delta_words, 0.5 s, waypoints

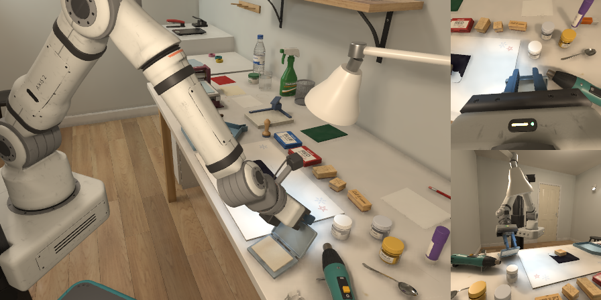R 172 493 581, 64 65 41, 53 0 -84, 28. Camera 583, 0 49 87, 100 0 0

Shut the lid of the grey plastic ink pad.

R left 15 down 1 near 11 tipaway 8 tipright 13 open 15
